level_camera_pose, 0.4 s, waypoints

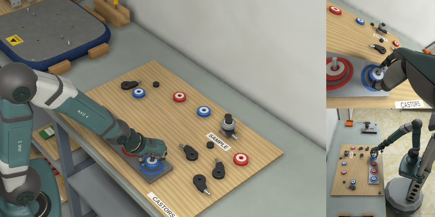R -35 1213 1125, -4 99 16, 97 0 24, 27, tips 15 17 124, 15 73 125, 6 45 63. Base. Camera 1264, 0 66 75, 100 0 0
R491803531496599516597500524027t500500500i500500500m500500500 B500500500

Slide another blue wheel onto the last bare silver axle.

R491805531496599516597500524030t500496500i500503500
